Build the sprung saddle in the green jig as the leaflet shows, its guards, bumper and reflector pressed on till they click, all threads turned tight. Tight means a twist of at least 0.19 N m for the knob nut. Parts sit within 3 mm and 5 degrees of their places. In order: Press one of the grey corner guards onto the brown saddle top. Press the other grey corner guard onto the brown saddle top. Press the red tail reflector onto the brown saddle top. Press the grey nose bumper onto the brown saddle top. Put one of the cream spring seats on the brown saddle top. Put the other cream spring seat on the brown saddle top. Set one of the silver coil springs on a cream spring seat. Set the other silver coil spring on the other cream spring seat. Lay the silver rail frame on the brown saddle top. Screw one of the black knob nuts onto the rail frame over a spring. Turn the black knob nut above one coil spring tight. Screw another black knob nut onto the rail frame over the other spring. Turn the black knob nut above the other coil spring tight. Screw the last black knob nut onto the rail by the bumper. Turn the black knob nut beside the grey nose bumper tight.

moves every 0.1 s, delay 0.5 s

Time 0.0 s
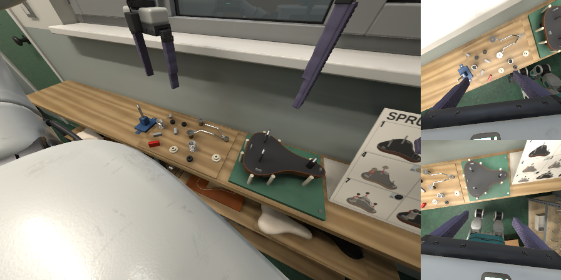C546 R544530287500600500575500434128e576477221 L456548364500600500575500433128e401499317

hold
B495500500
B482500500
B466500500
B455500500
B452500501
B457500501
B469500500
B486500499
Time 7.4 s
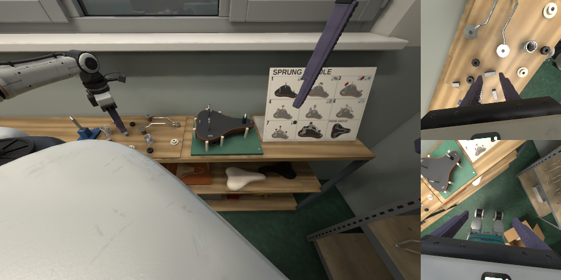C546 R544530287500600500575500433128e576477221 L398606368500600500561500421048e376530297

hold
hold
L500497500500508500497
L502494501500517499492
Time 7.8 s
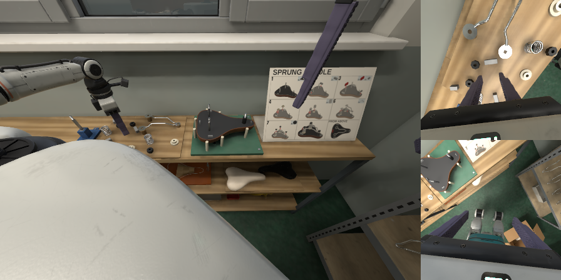C546 R544530287500600500575500433128e576477221 L398608368500600500561500421048e376530297

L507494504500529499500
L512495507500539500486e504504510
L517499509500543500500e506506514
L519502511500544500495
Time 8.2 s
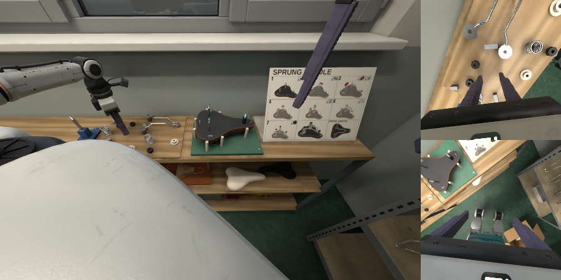C546 R544530287500600500575500433128e576477221 L398607368500600500560500420048e376530296

L520504512500544500500
L521505512500544500494
L521504512501544500500
L519504511501541500500
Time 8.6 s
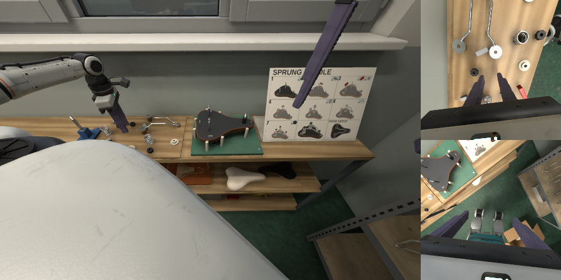C546 R544530287500600500575500434128e576477221 L402605370501600500515500401034e378532300

L514503508500532500500
L510502505500522500500
L505501503500511500500
L501500501500503500497
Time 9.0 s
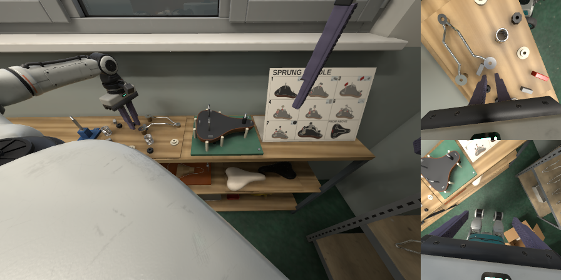C546 R544530287500600500575500433128e576477221 L411607375500600499449500414023e382532308

L500500500500500499497
L500500499500499499497
hold
L500500500
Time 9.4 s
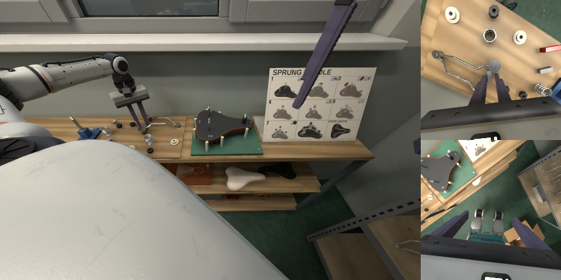C546 R544530287500600500575500433128e576477221 L416608379500600500417500444023e385533311

hold
hold
hold
hold
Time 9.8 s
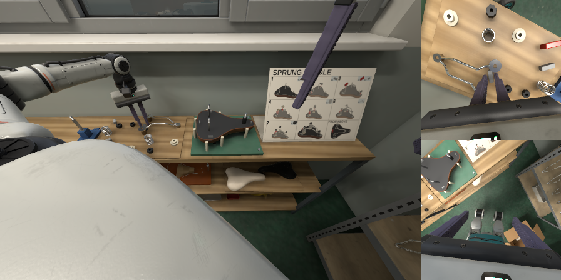C546 R544530287500600500575500433128e576477221 L416608379501600500417500444020e384533311

L501504500501500501500
L501507500
L500509499
L500509500
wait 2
L500500500500500500480
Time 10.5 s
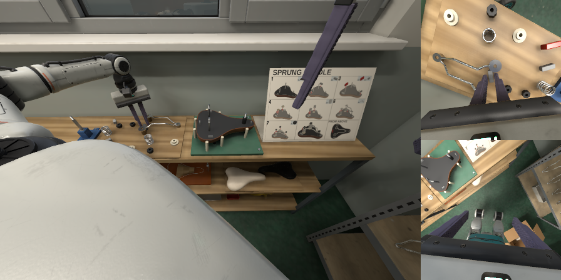C546 R544530287500600500575500433128e576477221 L417609379500600500417500444020e385533311

hold
hold
hold
hold
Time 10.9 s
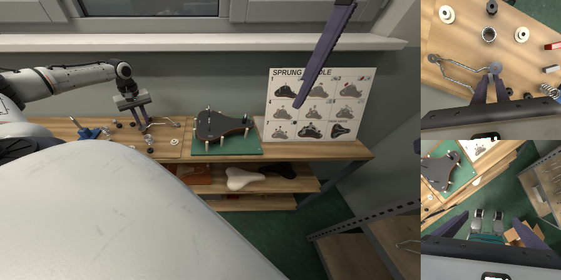C546 R544530287500600500575500433128e576477221 L417612379500600500417500444020e385533312

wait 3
L500492500
L500481500
L500465500
L500455496500499500500e497502497
L501462478500498500500e490502485
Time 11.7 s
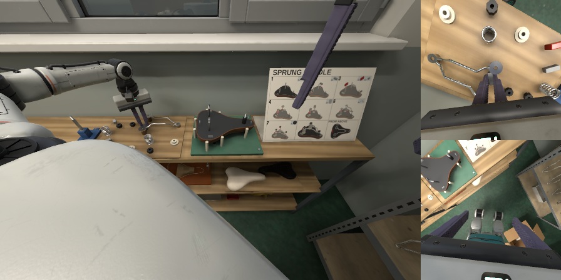C546 R544530287500600500575500433128e576477221 L417612379500600500417500444013e385533312

L501475459499497500500e483501473
L501483447499496500500
L504487444499495500500
L518488450499492500500
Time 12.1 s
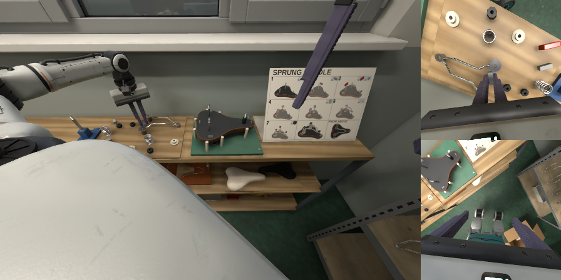C546 R544530287500600500575500433128e576477221 L417598378500600501417501444013e384533310

L534488461498488500500
L547491478498485500500
L555493493499483499500
L559494500499482499500
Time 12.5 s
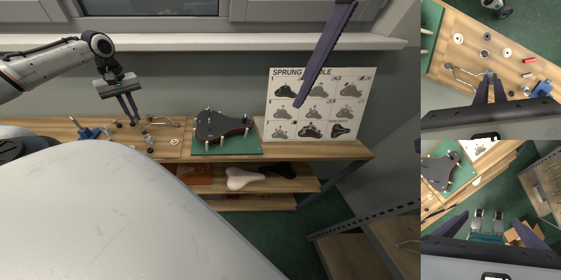C546 R544530287500600500575500433128e576477221 L417589360500600502420501440013e376532295

L559494501499482499500
L558494502500482500500
L558494502500482500500
L559494501500482499500
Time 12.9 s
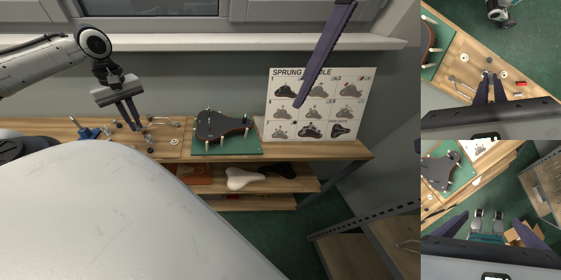C546 R544530287500600500575500433128e576477221 L434585347499600501434500425013e379532302

Re500500501 L558494501500482499500e548500536
L558495502501481499500e550496530
L556500502501481499500
L542517501501483499500
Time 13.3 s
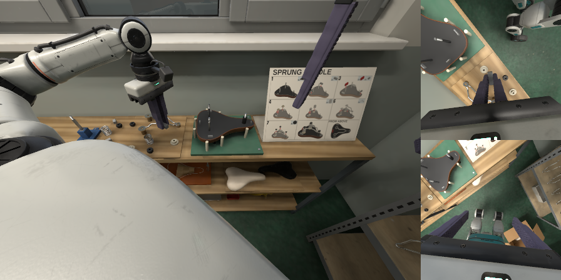C546 R544530287500600500575500433128e576477221 L460582347499600500457500410013e395533323

L526533501500485499500
L512532501500491499500
L503523501
L500512500
